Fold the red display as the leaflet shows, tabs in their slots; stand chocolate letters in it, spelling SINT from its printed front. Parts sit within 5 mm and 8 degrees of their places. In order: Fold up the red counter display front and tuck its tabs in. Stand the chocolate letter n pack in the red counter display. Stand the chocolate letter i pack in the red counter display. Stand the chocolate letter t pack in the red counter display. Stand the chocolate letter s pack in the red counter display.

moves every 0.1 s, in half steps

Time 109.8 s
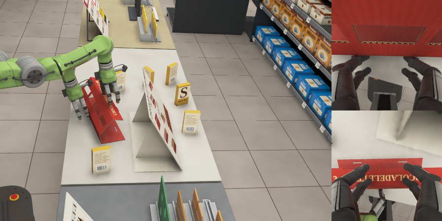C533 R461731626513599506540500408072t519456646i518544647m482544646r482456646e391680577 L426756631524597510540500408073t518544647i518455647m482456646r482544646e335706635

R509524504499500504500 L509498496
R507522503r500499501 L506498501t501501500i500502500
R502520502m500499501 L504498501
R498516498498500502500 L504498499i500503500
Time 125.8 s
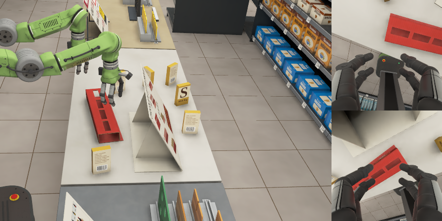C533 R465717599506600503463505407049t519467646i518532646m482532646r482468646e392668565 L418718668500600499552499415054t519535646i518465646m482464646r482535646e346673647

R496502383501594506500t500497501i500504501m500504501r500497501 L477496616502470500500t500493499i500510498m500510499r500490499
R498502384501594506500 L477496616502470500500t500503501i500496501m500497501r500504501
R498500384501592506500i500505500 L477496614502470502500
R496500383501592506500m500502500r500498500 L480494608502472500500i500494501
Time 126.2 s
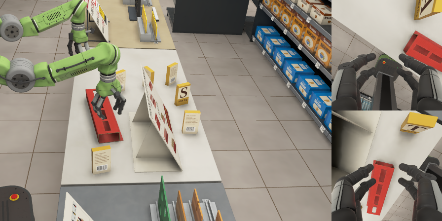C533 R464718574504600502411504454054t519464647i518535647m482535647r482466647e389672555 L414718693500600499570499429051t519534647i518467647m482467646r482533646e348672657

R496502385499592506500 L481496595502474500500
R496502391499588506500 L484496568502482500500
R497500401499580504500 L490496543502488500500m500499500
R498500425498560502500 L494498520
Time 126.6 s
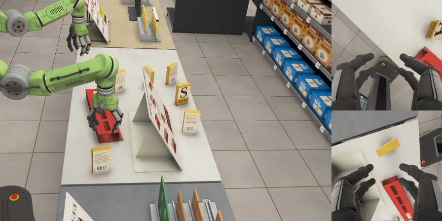C533 R464718551501600501402501518055t519464647i518535646m482536647r482465647e388674547 L411718710500600499580499440055t519535647i518465647m482465647r482535647e350670664

R499500451498538502500
R498498476498518500500
R497498493498506500500
hold
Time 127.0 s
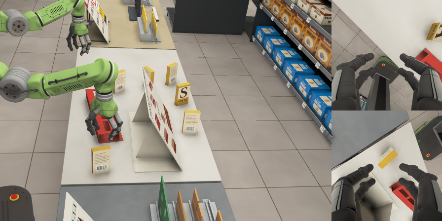C533 R464718544500600500406500535055t519464647i518535646m482536647r482465647e389675544 L411717710500600500580500440055t519535647i518465647m482465647r482535647e350670665

hold
hold
hold
B501501498
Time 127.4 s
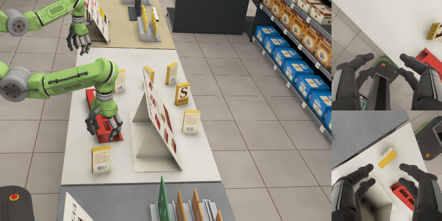C533 R464718544500600500406500535055t519464647i518535646m482536647r482465647e389675545 L411717710500600500580500440055t519535647i518465647m482465647r482535647e350670665

B506505490
B513510479
B520515467
B526520457
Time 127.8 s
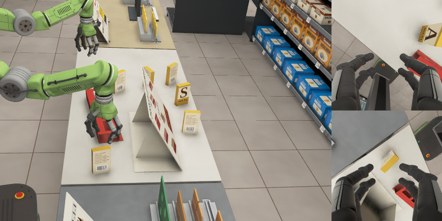C533 R464718539500600500409500542055t519464647i518535646m482536647r482465647e390674545 L424717709501600500575500434055t519535647i518465647m482465647r482535647e358670668

R503500506 B532524449
B537527441
B541530434
B545532428
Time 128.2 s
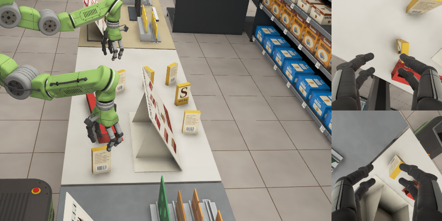C533 R466718529500600500419500559055t519464647i518535646m482536647r482465647e393674548 L458717703500600500562500421055t519535647i518465647m482465647r482535647e384670674

B548533424
B548534422
B548534422
L498498498 B548534423
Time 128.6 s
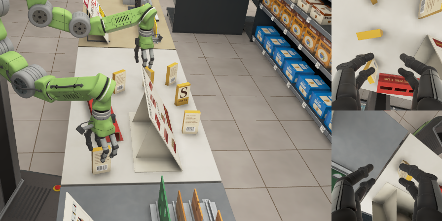C533 R465718515500600500435500576055t519464647i518535646m482536647r482465647e398674551 L498718686500600500541500409055t519535647i518465647m482465647r482535647e418670676

B547533426
B544531430
B540529436
B535526443
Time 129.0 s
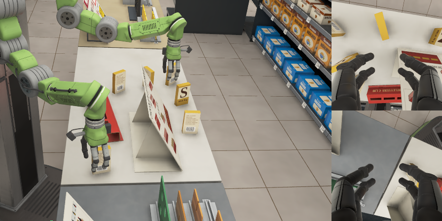C533 R461718504500600500452500588055t519464647i518535646m482536647r482465647e403675552 L529718664500600500522500402055t519535647i518465647m482465647r482535647e450670670

B529522452
B523517462
B517513472
B510508483
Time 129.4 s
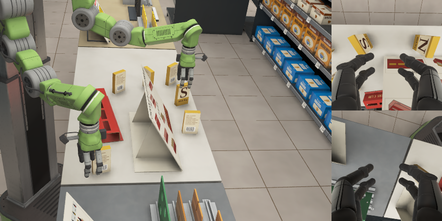C533 R458718498500600500462500592055t519464647i518535646m482536647r482465647e406675553 L543718650500600500511500401055t519535647i518465647m482465647r482535647e466670664

hold
hold
hold
hold
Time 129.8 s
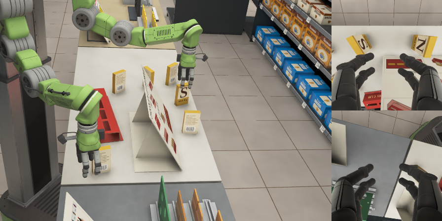C533 R457718498500600500462500593055t519464647i518535646m482536647r482465647e406675553 L542717650500600500511500401055t519535647i518465647m482465647r482535647e467670663

hold
hold
hold
hold
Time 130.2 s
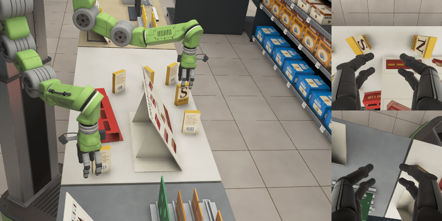C533 R458718498500600500462500593055t519464647i518535646m482536647r482465647e406674553 L543718650500600500511500401055t519535647i518465647m482465647r482535647e468670663

hold
L498498498
L503502481
L511508459
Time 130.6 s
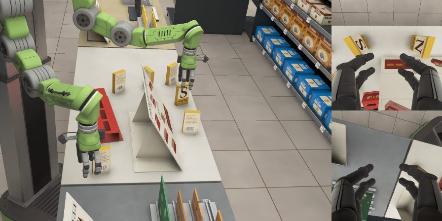C533 R457718498500600500462500593055t519464647i518535646m482536647r482465647e406675553 L543718647500600500511500401055t519535647i518465647m482465647r482535647e468670662

L521516429
L526524403
L528526389500502498500
L526524391
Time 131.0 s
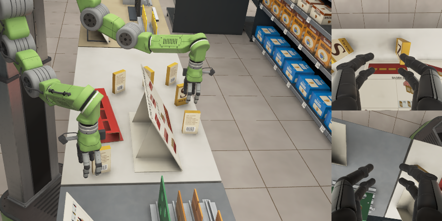C533 R458718498500600500462500593055t519464647i518535646m482536647r482465647e406675553 L549724626499600500510501400055t519535647i518465647m482465647r482535647e476668653

L521516417
L512508447
L503502475
hold
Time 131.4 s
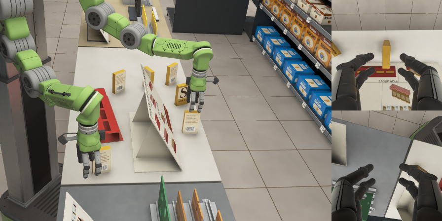C533 R457718498500600500462500593055t519464647i518535646m482536647r482465647e406675553 L552726615500600500510500400055t519535647i518465647m482465647r482535647e481664646

hold
hold
L500508502t500497500i500503500m500503500r500497500
L500518502t500494500i500505500m500505500r500495500
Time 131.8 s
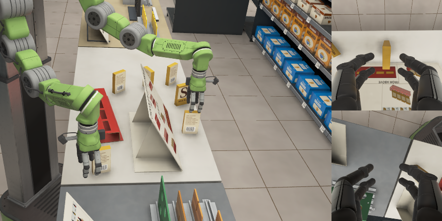C533 R457718498500600500462500593055t519464647i518535646m482536647r482465647e406675553 L552727615500600500510500400052t519534647i518466647m482466647r482534647e481664646

L498530502i500505500m500505500r500495500
L498542502t500494500i500505500m500505500r500495500
L498546502t500494500i500505500m500505500r500495500
L499546504t500494500i500506500m500505500r500495500
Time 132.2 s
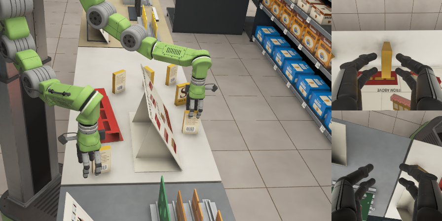C533 R457718498500600500462500593055t519464647i518535646m482536647r482465647e406675553 L552737615500600500510500400038t519526647i518472647m482472647r482528647e481666646

L498536502t500494500i500505500m500505500r500495500
L498522502t500494500i500505500m500505500r500495500
L498510502t500494500i500506500m500505500r500495500
Lt500494500i500506500m500505500r500495500
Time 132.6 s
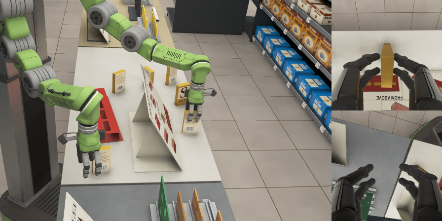C533 R457718498500600500462500593055t519464647i518535646m482536647r482465647e406675553 L553741616500600500510500400024t519518647i518479647m482478647r482522647e482667646

L498498500t500494500i500506500m500505500r500495500
Lt500494500i500506500m500505500r500495500
Lt500499499i500501499m500505500r500495500
Li500500499m500500499r500495500
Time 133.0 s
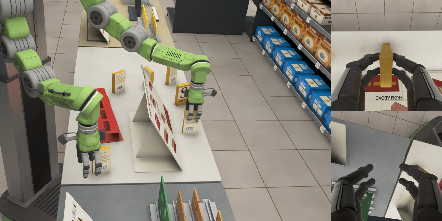C533 R457718498500600500462500593055t519464647i518535646m482536647r482465647e406675553 L553741615500600500510500400019t519516648i518481647m482481647r482517647e482667646

Lt500494498i500506498m500505499r500496499
L498496502t500487496i500516495m500514495r500487495
L498488502t500482493i500525490m500524490r500479490
L496478501t500480491i500528488m500526488r500476488
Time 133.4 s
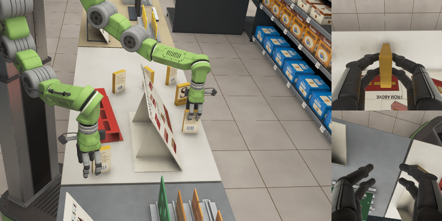C533 R457718498500600500462500593055t519464647i518535646m482536647r482465647e406675553 L553740615501600500510500400016t519514647i518482647m482483646r482515646e482667646

L491460498500502500500t500481491
L486442492500506500500
L478420482500514500500
L466406472500520502500
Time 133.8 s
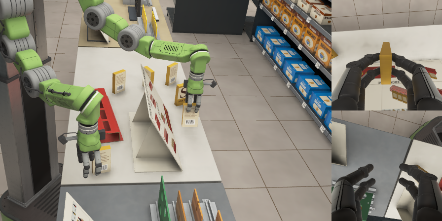C533 R457718498500600500462500593055t519464647i518535646m482536647r482465647e406675553 L549726613501600499503499400016t519514647i518482647m482483646r482515646e479666646

L458396463500524502500
L455392458500526502500
L453390456500528502500
L451392458502528502500
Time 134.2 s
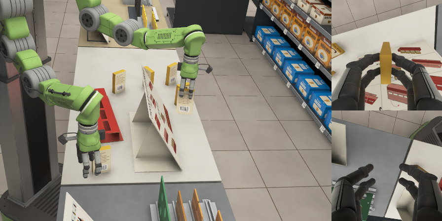C533 R457718498500600500462500593055t519464647i518535646m482536647r482465647e406674553 L540703603501600499483499401016t519514647i518482647m482483646r482515646e474660642

L451392456502528502500
L449392455500530502500
L446394453500530502500
L442398452500530502500
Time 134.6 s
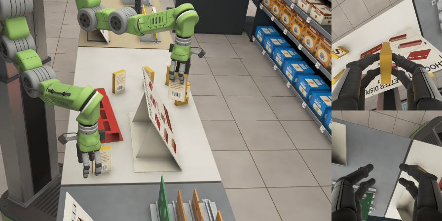C533 R457718498500600500462500593055t519464647i518535646m482536647r482465647e406674553 L529680593501600499462500408016t519514647i518482647m482483646r482515646e470645637

L435408447500532502500
L426420443500534502500
L417434438500534502500
L410450436500534502500
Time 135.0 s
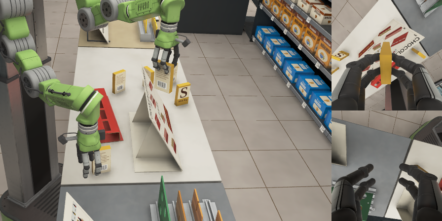C533 R457718498500600500462500593055t519464647i518535646m482536647r482465647e406674553 L513665580501600499440500420016t519514647i518482647m482483646r482515646e462631633

L408476436500534500500
L407502438500532500500
L406528443500530502500
L409548450500530502500
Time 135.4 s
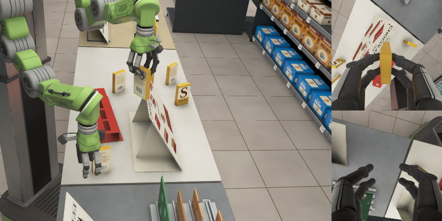C533 R457718497500600500462500593055t519464647i518535646m482536647r482465647e406674553 L495666567501600500424500434016t519514647i518482647m482483646r482515646e453630627

L415564469500526502500
L422576488498522500500
L429588509498520500500
L434596527500518500500
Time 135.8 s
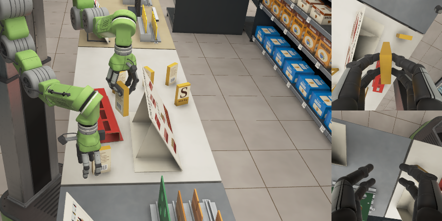C533 R457718497500600500462500593055t519464647i518535646m482536647r482465647e406674553 L476685564501600500413501451016t519514647i518482647m482483646r482515646e444644629

L438598540500516500500
L440596550500514502500
L444590559500514502500
L446586567500514502500
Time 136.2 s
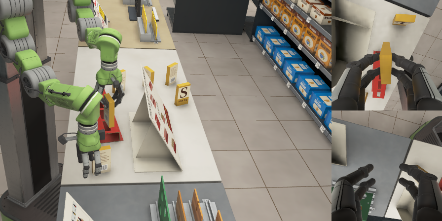C533 R457718498500600500462500593055t519464647i518535646m482536647r482465647e406674553 L464704573500600500408500460016t519514647i518482647m482483646r482515646e435660643

L448580571500512502500
L452574568500510500500
L463556552500508500500
L476534533500506502500
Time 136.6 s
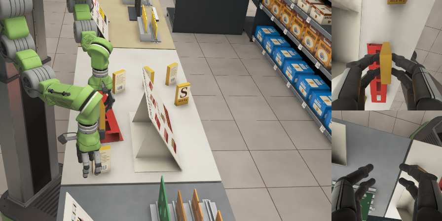C533 R457718498500600500462500593055t519464647i518535646m482536647r482465647e406674553 L455719587501600499406500467016t519514647i518482647m482483646r482515646e428670659

L489516516
hold
L498500500502500500500
L498498500
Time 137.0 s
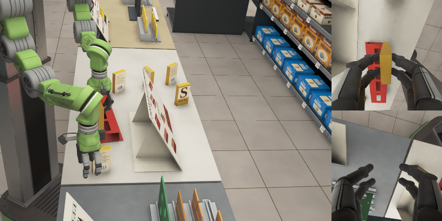C533 R457718497500600500462500593055t519464647i518535646m482536647r482465647e407674553 L453722588500600500405500469016t519514647i518482647m482483646r482515646e427671660

hold
hold
L499498504
B498503500
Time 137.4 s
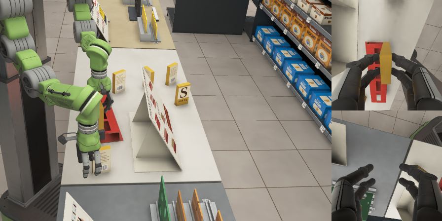C533 R457718498500600500462500593055t519464647i518535646m482536647r482465647e406674553 L453722589500600500405500468016t519514647i518482647m482483646r482515646e427671660

B493511500
B485522499
B478533499
B472542499
